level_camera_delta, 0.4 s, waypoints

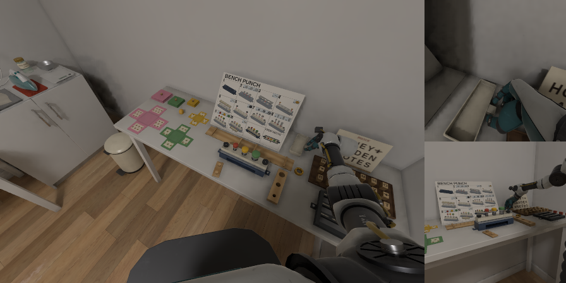R 502 691 538, -31 93 22, 58 0 81, 16, tips 15 25 124, 15 67 125, 6 43 74, -10 40 66, -21 39 60. Base. Camera 1517, 0 77 64, 100 0 0

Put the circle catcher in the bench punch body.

R501512500500500500491t500505500i500492500m500500500l500500500 B500500500
